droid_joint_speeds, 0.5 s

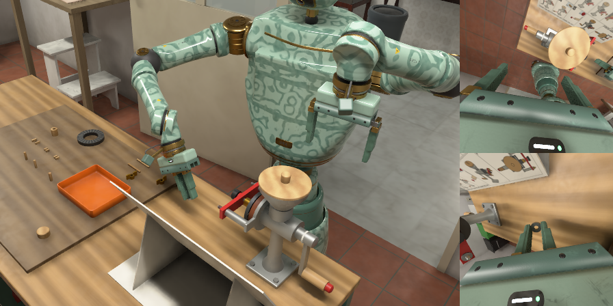R joints 83 41 -90 96 -106 58 38, 534 -102 75, 18 52 -84, 0 -85 -53, 19. L joints 127 38 -95 73 163 -140 92, 528 266 379, 0 0 -100, 0 -100 0, 110. Torso joints 329. Base. Camera 1299 457 879, -71 -41 -57, -52 85 4

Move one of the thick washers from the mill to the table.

[0.26, -0.11, -0.36, 0.04, -0.34, 0.58, 0.28, 1.00, 0.00, 0.00, 0.00, 0.00, 0.00, 0.00, 0.00, 0.00, 0.000, 0.000, 0.000, 0.000]
